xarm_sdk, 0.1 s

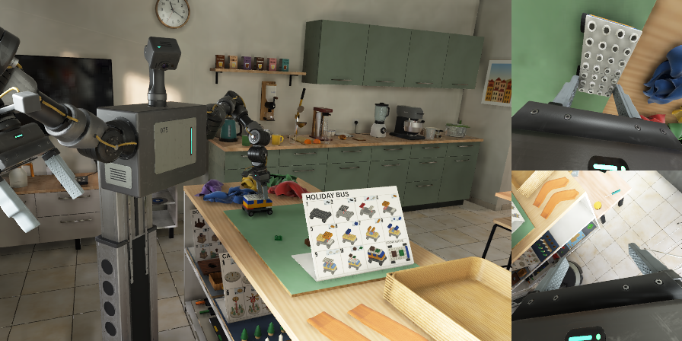R 456 -672 489, 49 27 -83, 40 -91 -6, 110. L 172 596 102, 12 14 -98, -76 65 0, 63. Base. Camera 975 -1013 702, -45 85 -26, 88 48 5
right.set_servo_cartesian([456.0, -672.2, 489.3, -175.9, -33.5, 21.7])
right.set_gripper_position(850)
left.set_servo_cartesian([172.2, 596.3, 102.3, 180.0, 10.6, -130.3])
left.set_gripper_position(485)
base.move(0.0, 0.0, 0.0)

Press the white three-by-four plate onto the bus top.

right.set_servo_cartesian([455.9, -671.8, 489.5, -176.0, -33.5, 21.7])
left.set_servo_cartesian([172.2, 596.2, 101.2, 180.0, 10.6, -130.3])
left.set_gripper_position(562)
base.move(-0.1, 0.1, 0.0)
